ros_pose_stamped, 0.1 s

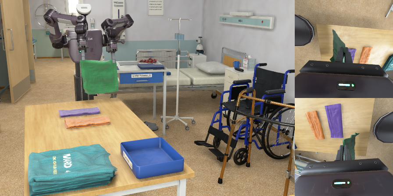R 603 -104 1183, 26 0 -97, -97 0 -26, 3. L 602 116 1152, 25 0 -97, 97 0 25, 5. Base. Camera 2888 -460 1530, -90 33 -27, 34 94 0
right_pose: {position: {x: 0.6026, y: -0.1038, z: 1.1827}, orientation: {x: -0.702, y: 0.700, z: -0.092, w: 0.091}}
right_gripper: {position: 0.0027}
left_pose: {position: {x: 0.6021, y: 0.1161, z: 1.1517}, orientation: {x: 0.701, y: 0.702, z: 0.091, w: 0.089}}
left_gripper: {position: 0.0045}
base: {forward: 0.0000, left: 0.0000, turn_left: 0.000}

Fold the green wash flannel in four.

right_pose: {position: {x: 0.6333, y: -0.1046, z: 1.1755}, orientation: {x: -0.698, y: 0.696, z: -0.121, w: 0.119}}
right_gripper: {position: 0.0000}
left_pose: {position: {x: 0.6324, y: 0.1161, z: 1.1435}, orientation: {x: 0.697, y: 0.697, z: 0.120, w: 0.118}}
left_gripper: {position: 0.0000}
base: {forward: -0.0001, left: 0.0001, turn_left: 0.000}
